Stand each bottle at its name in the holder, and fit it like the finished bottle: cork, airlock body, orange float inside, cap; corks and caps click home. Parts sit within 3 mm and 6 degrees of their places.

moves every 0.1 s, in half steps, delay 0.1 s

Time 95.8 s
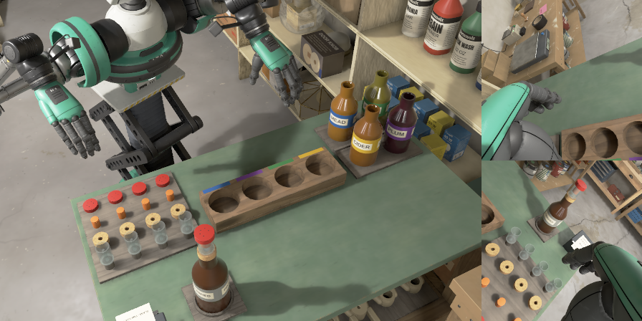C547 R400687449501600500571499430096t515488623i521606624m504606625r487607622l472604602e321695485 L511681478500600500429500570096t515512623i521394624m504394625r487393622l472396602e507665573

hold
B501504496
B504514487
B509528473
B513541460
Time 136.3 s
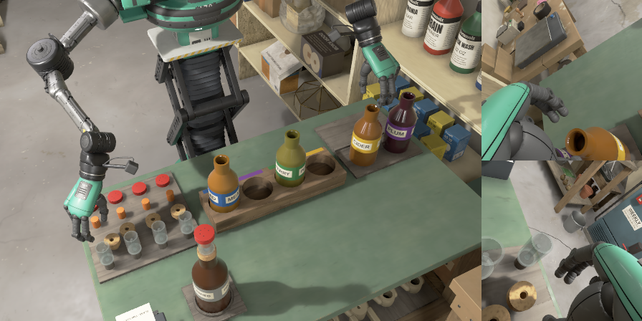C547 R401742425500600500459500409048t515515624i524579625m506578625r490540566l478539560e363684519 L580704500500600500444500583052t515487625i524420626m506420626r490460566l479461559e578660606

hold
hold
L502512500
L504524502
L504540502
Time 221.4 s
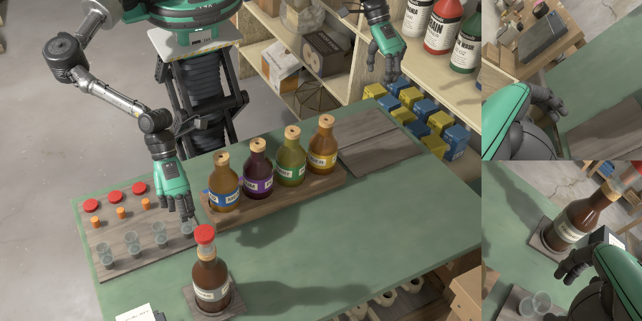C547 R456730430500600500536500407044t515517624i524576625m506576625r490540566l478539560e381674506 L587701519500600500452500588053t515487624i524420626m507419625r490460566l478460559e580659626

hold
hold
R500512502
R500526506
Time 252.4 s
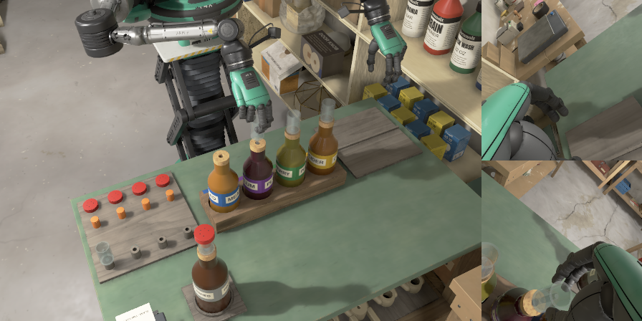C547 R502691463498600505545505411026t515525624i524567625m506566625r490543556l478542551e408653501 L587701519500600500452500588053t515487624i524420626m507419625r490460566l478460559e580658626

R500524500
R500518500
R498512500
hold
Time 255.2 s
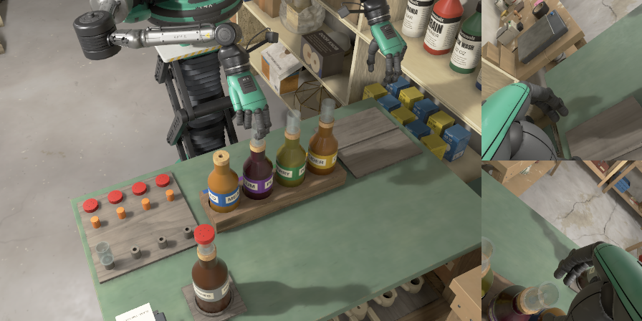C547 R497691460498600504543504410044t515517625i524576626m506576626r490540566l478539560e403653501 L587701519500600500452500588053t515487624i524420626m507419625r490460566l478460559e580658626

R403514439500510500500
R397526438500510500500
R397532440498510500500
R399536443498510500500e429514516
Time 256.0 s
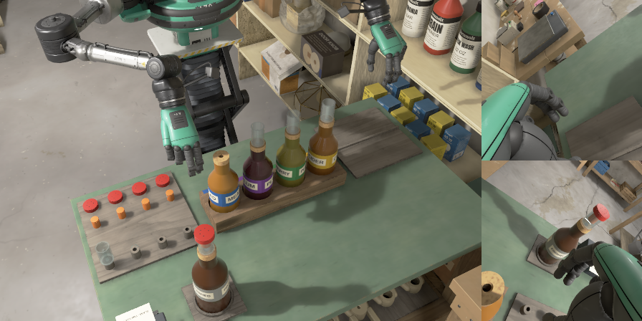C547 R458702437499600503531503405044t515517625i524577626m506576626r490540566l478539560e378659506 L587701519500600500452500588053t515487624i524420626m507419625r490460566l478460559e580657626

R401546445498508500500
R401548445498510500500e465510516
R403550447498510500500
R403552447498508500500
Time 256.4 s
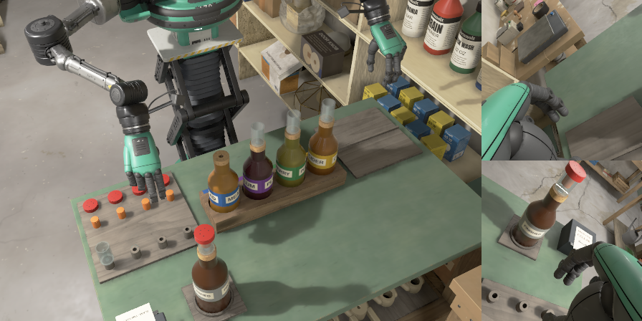C547 R438711426500600502525502403044t515517625i524577626m506576626r490540566l478539560e370662510 L587701519500600500452500588053t515487624i524420626m507419625r490460566l478460559e580658626

R405554447500508500500
R405554447498508500500
R412554451498508500500
R422552456498508502500
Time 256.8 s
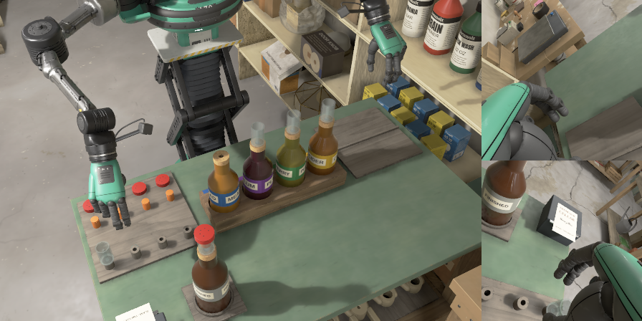C547 R421721417500600502520501402044t515517625i524577626m506576626r490540566l478539560e369665511 L587701519500600500452500588053t515487624i524420626m507419625r490460566l478460559e580658626

R444540467498508500500
R465524480498506500500
R482510491
hold
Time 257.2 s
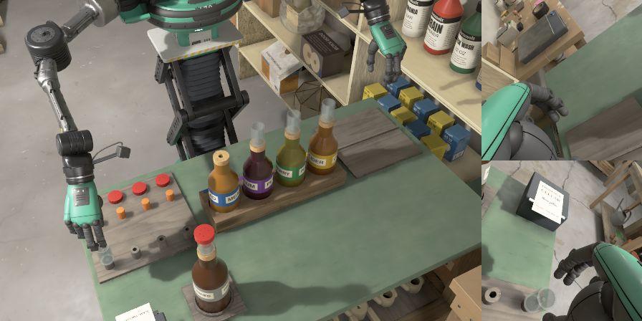C547 R408729410500600501515501401044t515517625i524577626m506576626r490540566l478539560e370669510 L587701519500600500452500588053t515487624i524420626m507419625r490460566l478460559e580658626

hold
hold
R500512498
R500528496e512502493
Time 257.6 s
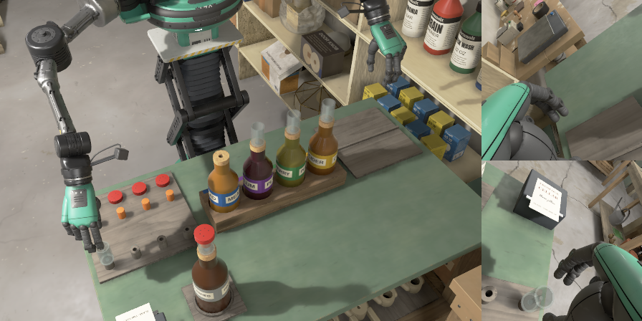C547 R408730410500600500515500401044t515517625i524577626m506576626r490540566l478539560e370669510 L587701519500600500452500588053t515487624i524420626m507419625r490460566l478460559e580658626

R502544496
R502548496t500501500i499499500m500499500
R500546498t500506499i499497499m500497499l500500499
R500530498t500502500i500498500m500498500l501500500
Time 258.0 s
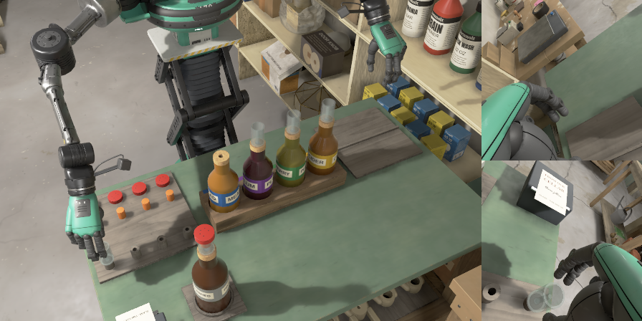C547 R408739409500600501515501401042t515519624i524575625m506575625r490540566l478539559e373671509 L587701519500600500452500588053t515487624i524420626m507419625r490460566l478460559e580658626

R500514500t500505500i500498500m500498500
Rt500498500i500500501m500500501
hold
Rt500502500i500497500m500497500
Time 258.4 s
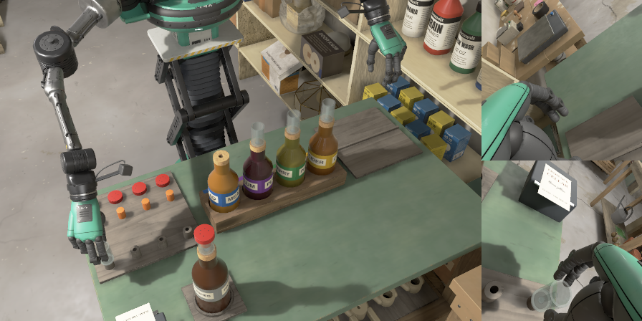C547 R408741409500600500515500401039t515520624i524574626m506574626r490540566l479539559e374672509 L587701519500600500452500588053t515487624i524420626m507419625r490460566l478460559e580658626

Rt500504500i500493499m500494499
Rm500494499
Rt500504500i500495500m500495500
Rt500499500i500501500m500495500
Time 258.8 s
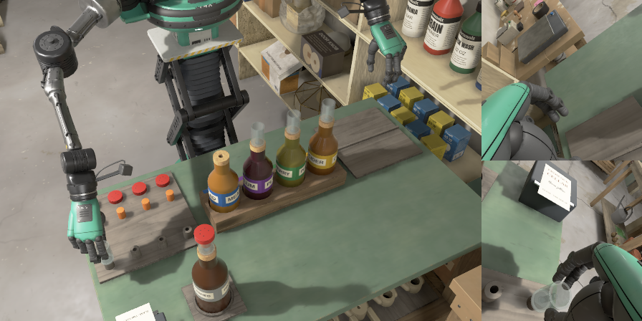C547 R408741409500600500515500401030t515523624i524569625m506568625r490540566l479539559e374672509 L587701519500600500452500588053t515487624i524420626m507419625r490460566l478460559e580658626

Rm500495500
Rt500502500i500498500m500499500
Rt500508498i500496499m500499499r500500499l500500499
Rt500510498i500495499r500500497l500500497
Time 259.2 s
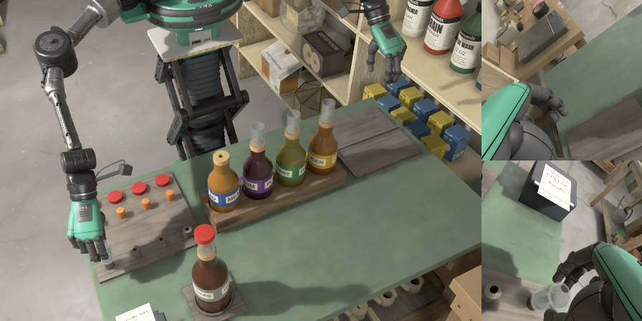C547 R408741409500600500515500401029t515523624i524568625m506566625r490540566l479539559e374672509 L587701519500600500452500588053t515487624i524420626m507419625r490460566l478460559e580658626

Rt500507499i500497499
Rt501506499i499496499m500497499r500500497
Rt501508499m500496499r500500497l500500498
Ri499495499l501500498
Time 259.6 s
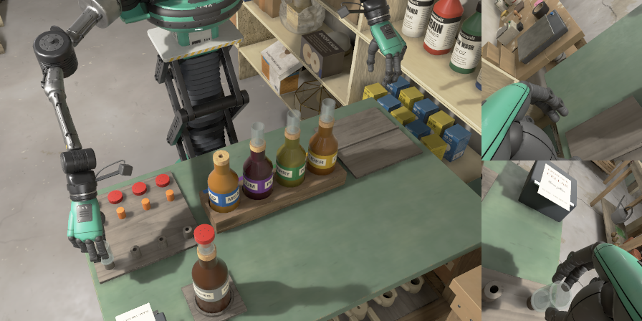C547 R408741409500600500515500401028t515525624i524568625m506567625r490540562l479539556e374672509 L587701519500600500452500588053t515487624i524420626m507419625r490460566l478460559e580658626

Rt501509498r500500497l501501498
Rr500500497l501501498
Rl500500498
R500496500r500501497l500500498
R500490500
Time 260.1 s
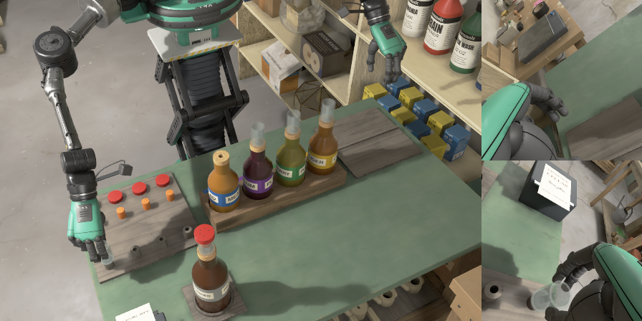C547 R408741409500600500515500401027t515525624i524568625m506567625r491540559l479540553e374672509 L587701519500600500452500588053t515487624i524420626m507419625r490460566l478460559e580658626

R500480500
R500468500m500496498r499501499l500501499
R506456504
R517446511500498500500
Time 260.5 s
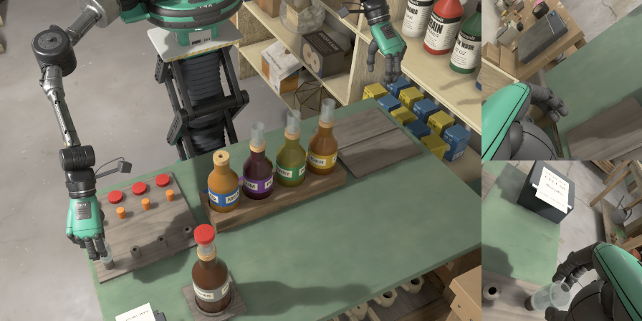C547 R408737409500600500515500401027t515525624i524568625m506566625r490541557l479541552e372670510 L587701519500600500452500588053t515487624i524420626m507419625r490460566l478460559e580658626

R535440520m500496499r500502499l500501499
R552434531500496500500
R566430540
R572430544500496500500t501510498i499494499
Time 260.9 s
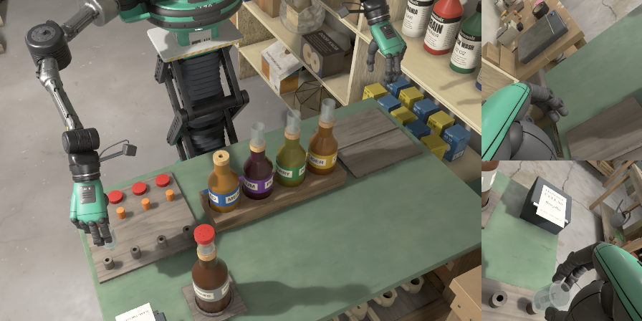C547 R416725413500600500517500401027t515525624i524568625m506566625r490543556l478542551e369666511 L587701519500600500452500588053t515487624i524420626m507419625r490460566l478460559e580658626

R576430546500496500500t501511498i499493499m500495498e500474498
R578434548502494500500t501512497m500494498e508474492
R580434548e512476493
R580438548502496500500i499493498e514480493
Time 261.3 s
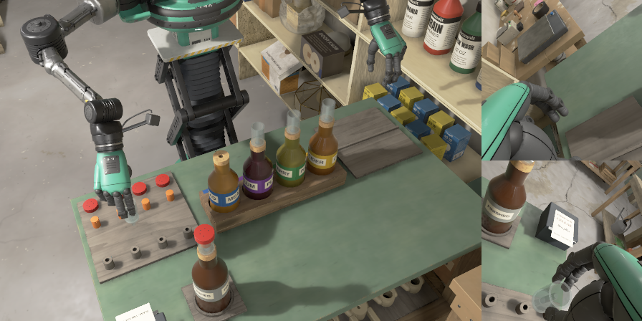C547 R431711423499600500520500402027t515525624i524568626m506566625r490543556l478542551e370661510 L587701519500600500452500588053t515487624i524420626m507419625r490460566l478460559e580658626

R580434548500496498500
R579440550500494500500
R583440550
R583444550502496500500
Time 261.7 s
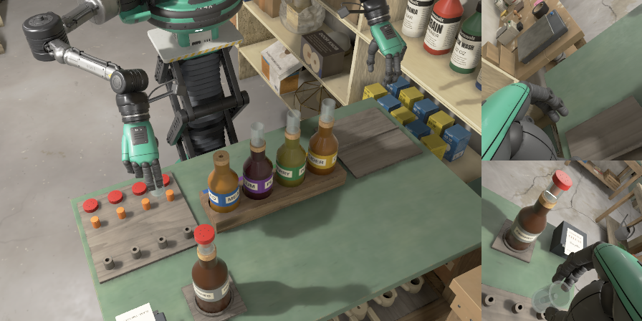C547 R447699432500600500523500403027t515525624i524567625m506566625r490543556l478542551e374658508 L587701519500600500452500588053t515487624i524420626m507419625r490460566l478460559e580658626

R585448553502496500500
R585452553500494500500e547476484
R585460553500494500500e547478486
R581468550500494498500e547480488
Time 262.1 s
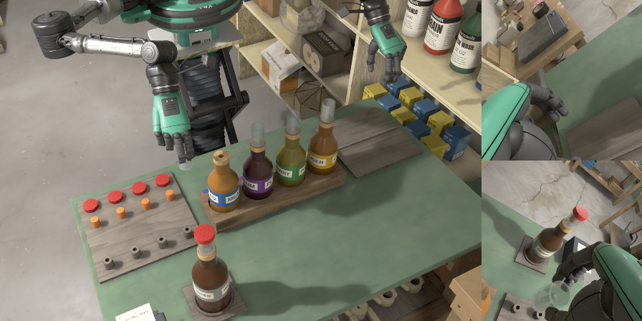C547 R464689442499600500526500403027t515525624i524567625m506566625r490543556l478542551e383653504 L587701519500600500452500588053t515487624i524420626m507419625r490460566l478460559e580658626

R568484544502494500500e543488490
R549490529
R525498515
R510500507
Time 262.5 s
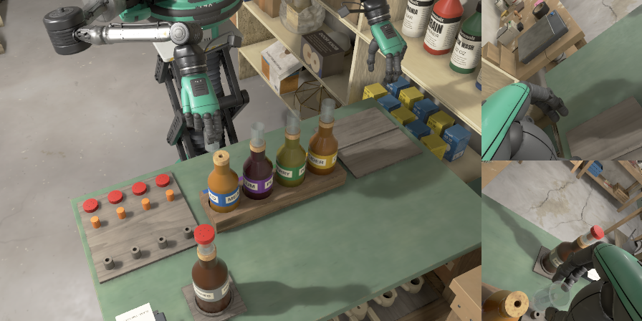C547 R476686450499600500529501404027t515525624i524567625m506566625r490543556l478542551e390652503 L587701519500600500452500588053t515487624i524420626m507419625r490460566l478460559e580657626

hold
hold
hold
R500502502500500498500
R502506504
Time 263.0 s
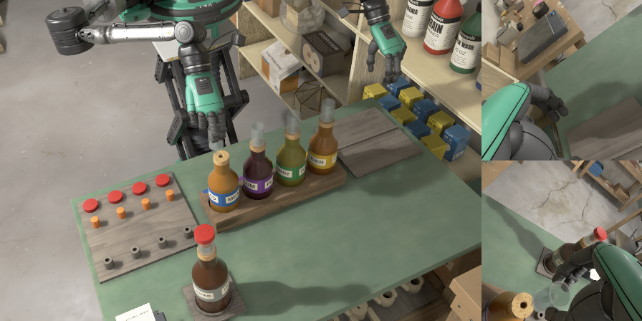C547 R477685450499600501529501404027t515525624i524567625m506566625r490543556l478542551e390652503 L587701519500600500452500588053t515487624i524420626m507419625r490460566l478460559e580657626

R506512506502500498500
R508516506504500498500
R508520506504500498500
R506522506
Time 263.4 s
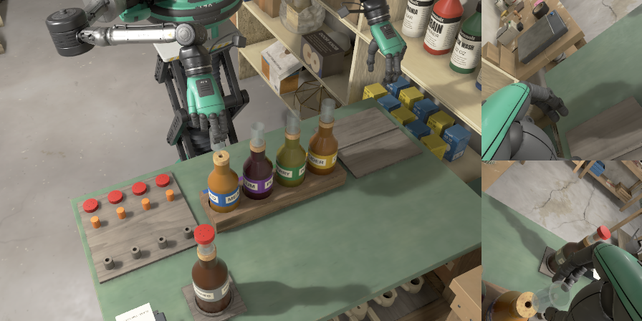C547 R478688451501600502529502404027t515525624i524567625m506566625r490543556l478542551e391653502 L587701519500600500452500588053t515487624i524420626m507419625r490460566l478460559e580657626

R502522504502498500500
R500524502
R498524500
R500524500
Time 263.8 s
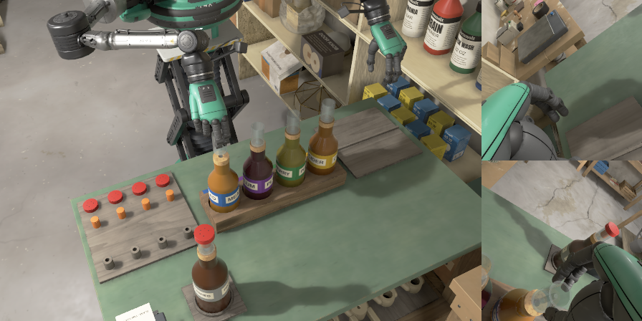C547 R479693452501600504529503404027t515525624i524567625m506566625r490543556l478542551e391655502 L587701519500600500452500588053t515487624i524420626m507419625r490460566l478460559e580657626

R500518500
R500512500
hold
hold
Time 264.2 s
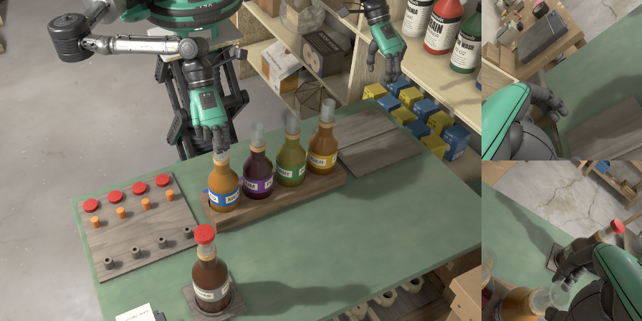C547 R479696452501600503530503404027t515525624i524567625m506566625r490543556l478542551e390656502 L587701519500600500452500588053t515487624i524420626m507419625r490460566l478460559e580657626

Rt501506499i500497499m500497499
Rt500499500i500499500m500499500
Ri500501500m500501500
Rt500499500i500502500m500502500
Rt500498500i500503500m500503500
Rt500497500i500503500m500503500
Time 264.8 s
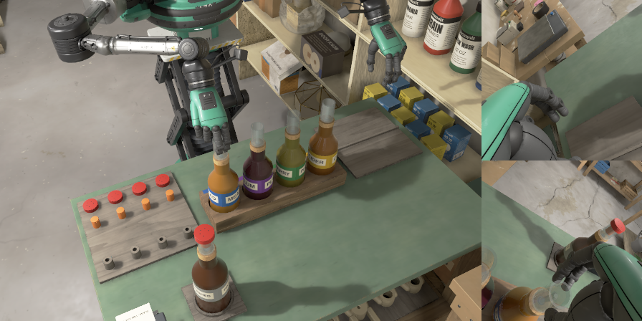C547 R479696452501600504529503404031t515523624i524570625m507568625r490543556l478542551e390656502 L587701519500600500452500588053t515487624i524420626m507419625r490460566l478460559e580657626

Rt500494500i500506500m500508500r500498504l500499503
hold
Rt500497500r500498507l501498506
Rr500500504l500499504
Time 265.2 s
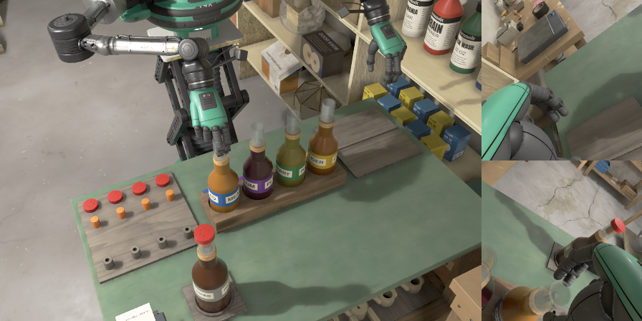C547 R479696452501600504529503404043t515518624i524576625m507576625r490541560l478541554e390656502 L587701519500600500452500588053t515487624i524420626m507419625r490460566l478460559e580657626

Rr500500504l500500503
Rl500500502
Rr500500502
Rr500500502
Rl500500501
R500498500r500499501
R500484500r500499501
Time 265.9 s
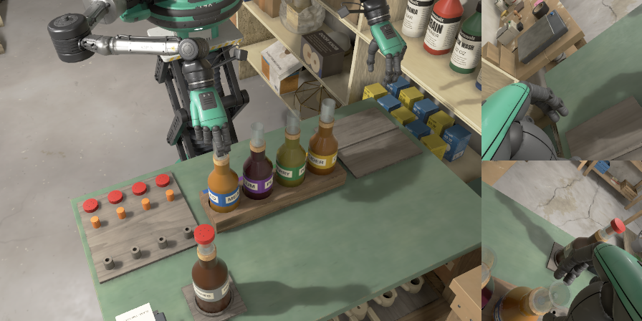C547 R479696452501600503529503404043t515517624i524576625m507576625r490541565l478540558e390656502 L587701519500600500452500588053t515487624i524420626m507419625r490460566l478460559e580657626

R500470500l501499501
R500460500
R500460502
R500472502
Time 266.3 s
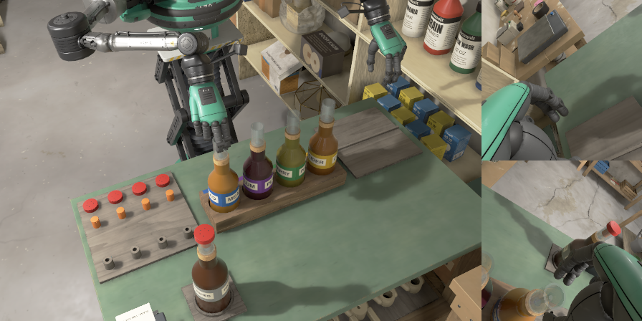C547 R479692452501600504529503404043t515517624i524576625m507576625r490540566l479539559e391655502 L587701519500600500452500588053t515487624i524420626m507419625r490460566l478460559e580657626

hold
hold
hold
Rt499499500i499502500
Rt500493502i498509502m499491497
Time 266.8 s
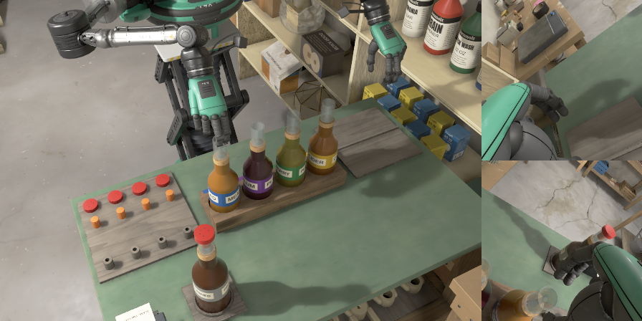C547 R479688452501600503529503404044t515517624i524576625m507576625r490540566l479539560e391654502 L587701519500600500452500588053t515487624i524420626m507419625r490460566l478460559e580657626

Rt500483501i495520501m498475480
Rt500476500i494525499m499469459
Rt500478497i494520496m501480460
Ri495511497m501492474
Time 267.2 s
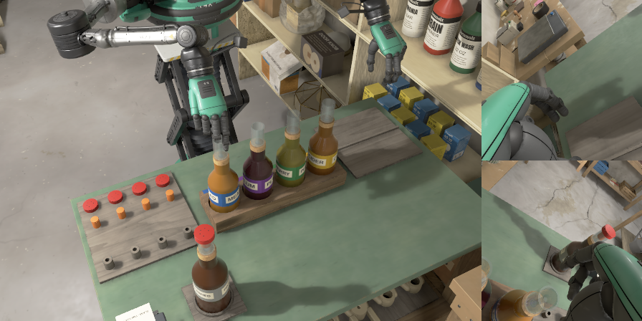C547 R479688452501600503529503404064t515494625i518602625m505545588r490540566l479539560e391654502 L587701519500600500452500588053t515487624i524420626m507419625r490460566l478460559e580657626

Rm501499488
Ri499501500m500499494
Rm500500496
hold
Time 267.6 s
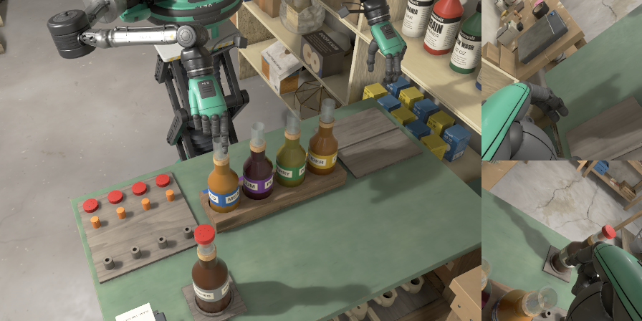C547 R479688452501600503529503404071t515488623i515606624m506544575r490540566l479539560e391654502 L587701519500600500452500588053t515487624i524420626m507419625r490460566l478460559e580657626

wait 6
R490506497500504500500t500511502i500495502
R478514495500510500500t500517502i500490502e484500503
R460532494498516500500t500517501i500489501e470504506
R446550499498520500500t500512500i500488500
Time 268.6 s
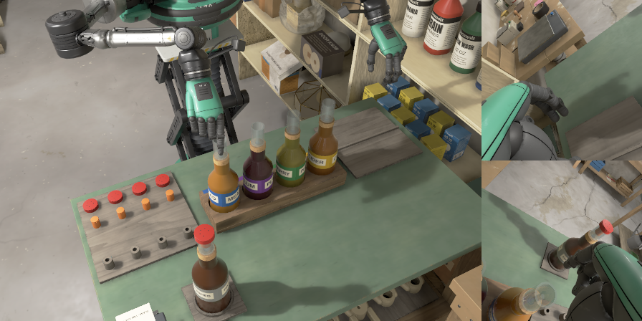C547 R475691451501600503524503403052t515503625i515596626m506544575r490540566l479539560e388654503 L587701519499600500452500588053t515487624i524420626m507419625r490460566l478460559e580658626

R436566505498522502500t500511500i500489500
R433580512500520502500t500513500i500488500
R435588519500518502500t500515500i500488500
R439590523498518502500i500489500
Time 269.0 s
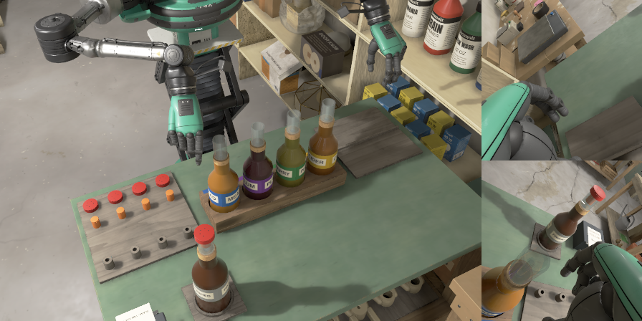C547 R462706453501600502510502401030t515518625i515582625m506544575r490540566l479539560e378659506 L587701519500600500452500588053t515487624i524420626m507419625r490460566l478460559e580658626

R443592525498516502500i500488500
R447592525500516502500t500501500i500495500e463524518
R449594525500516500500t500501500i500495500e465522518
R451592523500514500500t500502499i500496499m500500499e471520516
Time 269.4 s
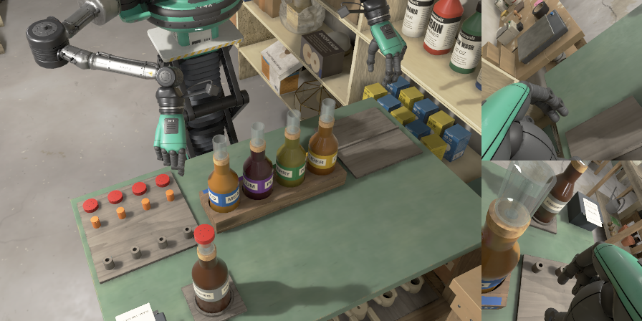C547 R453722458500600501500501400020t515523624i515572626m506544575r490540566l479539560e372664509 L587701519500600500452500588053t515487624i524420626m507419625r490460566l478460559e580658626

R453590522500514502500t501507498i501492498m500500497r500500498l500500498
R459580518498512502500t500501500i500498500m501500500r499500500l500501500
R469562514498508502500t500504500i500496500m500500499r500500499l500500499
R479538509500506500500t500497501i499503501m500500502r500500501l500500501
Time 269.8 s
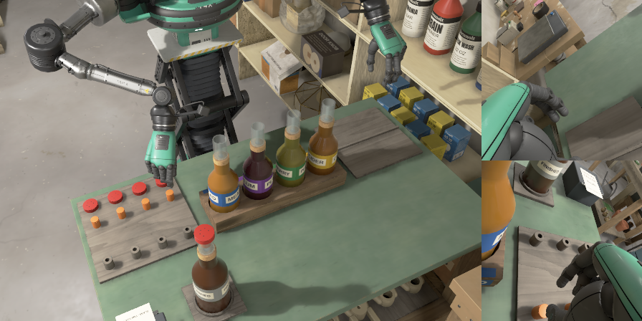C547 R443741462500600500490500400014t515527624i516567625m507543573r490540566l479539559e367670512 L587701519500600500452500588053t515487624i524420626m507419625r490460566l478460559e580658626

R492516504
hold
R500500500t500498500
hold
hold
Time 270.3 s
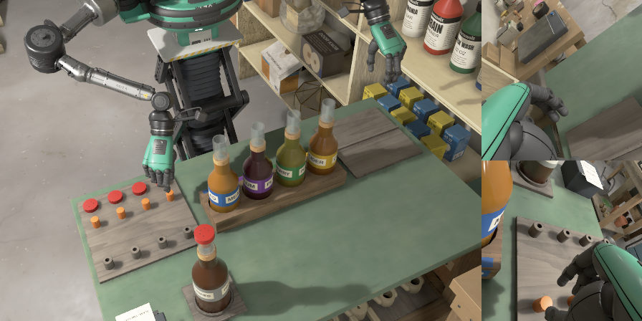C547 R442743462500600500489500401017t515524624i515569625m506544574r490540566l479539559e367670513 L587701519500600500452500588053t515487624i524420626m507419625r490460566l478460559e580658626

R498510502
R494522502
R492538504
R492542504t500502500i500498500
